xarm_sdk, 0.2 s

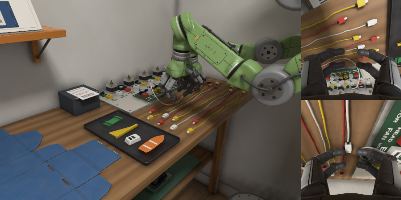R 513 -119 14, 5 -31 -95, 99 17 -1, 23, tips 18 -20 131, 18 19 130, -18 20 131, -18 -20 130. L 404 180 88, 12 -11 -99, 34 94 -7, 27, tips 18 22 131, 18 -22 130, -18 -21 131, -18 21 131. Base. Camera -28 831 416, 60 -69 -41, -75 -66 1
right.set_servo_cartesian([512.6, -119.1, 13.6, -179.7, 18.3, 100.0])
right.set_gripper_position(154)
right.move_thumb(18.4, -19.8, 130.6)
right.move_index(18.4, 19.1, 129.7)
right.move_middle(-18.4, 19.8, 130.5)
right.move_ring(-18.4, -20.0, 130.2)
left.set_servo_cartesian([404.2, 179.6, 88.3, -176.1, 8.6, 160.4])
left.set_gripper_position(185)
left.move_thumb(17.9, 21.8, 130.9)
left.move_index(18.4, -21.6, 130.5)
left.move_middle(-18.4, -21.2, 130.8)
left.move_ring(-18.4, 21.2, 130.6)
base.move(0.0, 0.0, 0.0)

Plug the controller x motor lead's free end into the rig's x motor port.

right.set_servo_cartesian([510.8, -119.1, 7.7, -179.6, 18.3, 100.1])
right.set_gripper_position(162)
right.move_index(18.4, 20.3, 130.3)
right.move_middle(-18.4, 20.1, 130.5)
right.move_ring(-18.4, -20.2, 130.3)
left.set_servo_cartesian([404.0, 179.7, 88.3, -176.1, 8.6, 160.4])
left.move_thumb(18.0, 21.9, 130.6)
left.move_index(18.4, -21.7, 130.4)
left.move_middle(-18.4, -20.8, 130.7)
left.move_ring(-18.4, 21.4, 131.0)
